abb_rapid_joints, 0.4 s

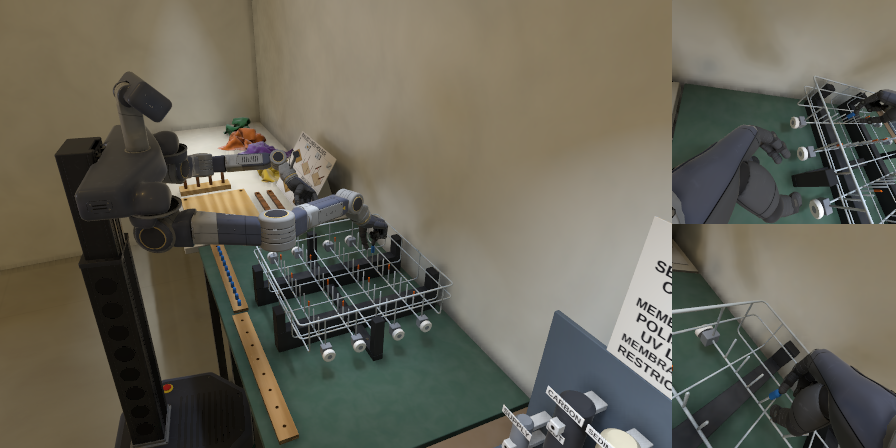R joints 13 90 -98 48 92 -45 6, 699 -36 164, 3 3 -100, 87 50 4, 8, tips 15 30 125, 15 62 124, 7 44 73, -10 40 65, -21 39 59. L joints 68 70 -83 76 113 -62 32, 535 252 172, -16 -87 -47, -90 -6 43, 46, tips 14 -16 124, 23 -77 125, 6 -78 125, -10 -40 66, -22 -39 59. Torso joints 575. Base. Camera 263 -1349 986, 21 85 -48, 97 -23 0
T_ROB_R: MoveAbsJ [13.2,90.1,-98.2,48.0,92.0,-44.8,6.3], vmax, fine, tool0;
T_ROB_R: g_MoveTo 7.8;
T_ROB_R: Set_thumb [15.2,30.0,124.7];
T_ROB_R: Set_index [15.5,61.8,124.4];
T_ROB_R: Set_middle [6.7,43.7,73.4];
T_ROB_R: Set_ring [-9.7,40.0,65.3];
T_ROB_R: Set_little [-21.0,39.4,58.7];
T_ROB_L: MoveAbsJ [68.5,70.4,-83.3,75.8,112.9,-62.4,31.8], vmax, fine, tool0;
T_ROB_L: g_MoveTo 46.2;
T_ROB_L: Set_thumb [14.5,-16.0,124.1];
T_ROB_L: Set_index [23.4,-76.8,125.1];
T_ROB_L: Set_middle [5.9,-77.6,125.2];
T_ROB_L: Set_ring [-10.0,-40.4,65.6];
T_ROB_L: Set_little [-21.8,-39.4,59.1];
Set_torso [574.6];
Set_base [0.0,0.0,0.0];

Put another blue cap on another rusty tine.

T_ROB_R: MoveAbsJ [13.8,94.0,-99.2,52.8,92.8,-48.2,9.9], vmax, fine, tool0;
T_ROB_R: g_MoveTo 11.5;
T_ROB_R: Set_thumb [15.3,29.2,124.7];
T_ROB_R: Set_index [14.6,68.2,126.1];
T_ROB_R: Set_middle [5.7,43.7,74.3];
T_ROB_R: Set_ring [-9.7,40.2,66.2];
T_ROB_R: Set_little [-21.0,39.4,59.7];
T_ROB_L: MoveAbsJ [69.0,70.4,-83.2,76.5,112.7,-62.6,32.0], vmax, fine, tool0;
T_ROB_L: g_MoveTo 46.1;
T_ROB_L: Set_thumb [14.5,-15.7,124.1];
T_ROB_L: Set_index [23.4,-76.9,125.1];
T_ROB_L: Set_middle [5.9,-77.6,125.1];
T_ROB_L: Set_ring [-10.0,-40.4,65.8];
T_ROB_L: Set_little [-21.6,-39.4,59.1];
Set_base [-0.1,-0.1,-0.1];
